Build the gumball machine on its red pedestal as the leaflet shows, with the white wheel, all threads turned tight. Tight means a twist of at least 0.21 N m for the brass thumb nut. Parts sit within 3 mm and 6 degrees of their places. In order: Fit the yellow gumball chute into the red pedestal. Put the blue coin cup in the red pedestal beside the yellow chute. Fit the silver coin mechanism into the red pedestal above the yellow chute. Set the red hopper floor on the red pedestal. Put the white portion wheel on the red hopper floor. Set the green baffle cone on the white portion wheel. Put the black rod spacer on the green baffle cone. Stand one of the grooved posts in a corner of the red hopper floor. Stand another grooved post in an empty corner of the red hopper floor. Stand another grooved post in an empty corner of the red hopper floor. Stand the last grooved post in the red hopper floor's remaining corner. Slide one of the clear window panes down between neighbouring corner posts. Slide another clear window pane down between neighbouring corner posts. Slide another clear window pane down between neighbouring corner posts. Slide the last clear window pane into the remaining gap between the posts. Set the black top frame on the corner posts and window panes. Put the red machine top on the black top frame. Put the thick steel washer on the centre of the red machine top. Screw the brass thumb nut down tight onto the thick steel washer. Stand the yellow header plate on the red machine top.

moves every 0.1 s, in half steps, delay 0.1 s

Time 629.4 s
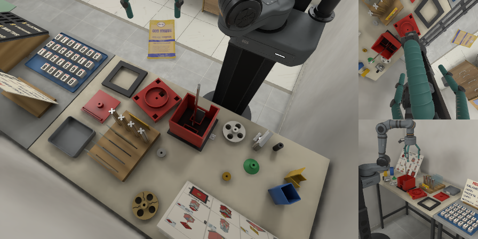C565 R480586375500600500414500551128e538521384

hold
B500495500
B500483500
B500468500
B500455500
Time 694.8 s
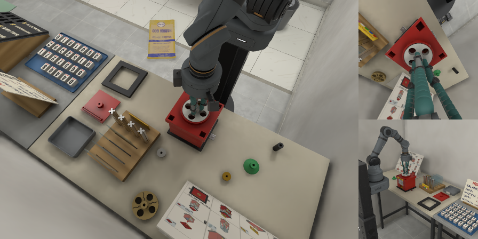C565 R510641326500600500549500587021e541531362

R502502499500500500514
hold
hold
hold
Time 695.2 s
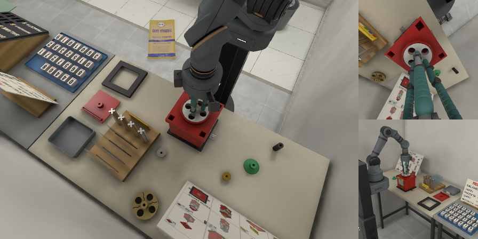C565 R510641326500600500549500587036e541531362

hold
hold
R500486500
R500464500
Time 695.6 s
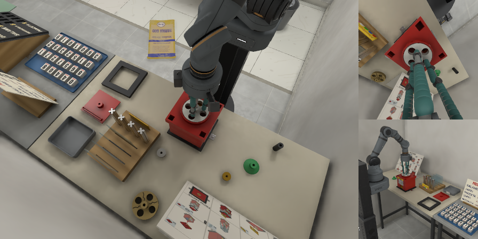C565 R510640326500600500549500587036e542531362

R500446500
R500438500
R500436500
R500436500
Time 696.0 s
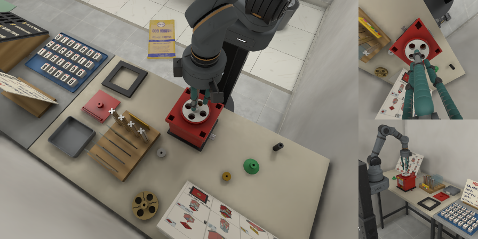C565 R510627326500600499549501587036e545527367

R500434500
R500434500
R500434500
R498434499
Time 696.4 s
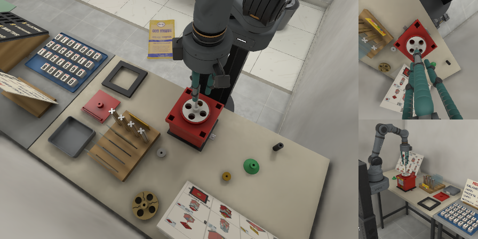C565 R510612326500600499549501587036e548524371

R507442498501498498508
R523456498501494498500
R549484495500490500500
R576520490502484501500
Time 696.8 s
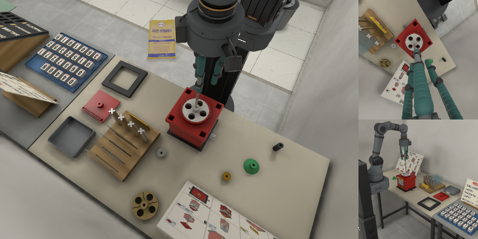C565 R515603326500600499546501589044e551523374

R590544482502480501500
R589556473500480500500
R582560467500480500500
R579562462500480500500
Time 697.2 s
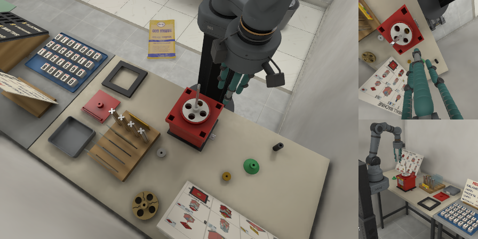C565 R535614320500600500531500595044e559524372

R575566457498480499500e527520462
R568568451499480498500e524526453
R563568445498480499500
R557570439498478499500
